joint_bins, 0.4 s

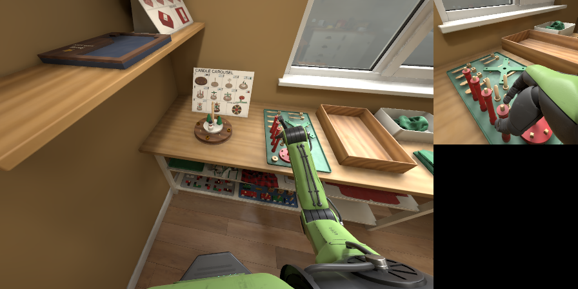R joints 23 27 96 -77 83, 630 -385 129, 56 18 -81, 30 -95 0, 19, tips 15 23 124, 15 70 126, 7 44 74, -10 40 66. Torso joints 668. Base. Camera 129 -8 642, 68 -6 -73, -9 -100 0

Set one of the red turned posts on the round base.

124 127 125 136 129 50 128 128 128 128 128 128 128 128 128 128 128 128 128 128 128 128
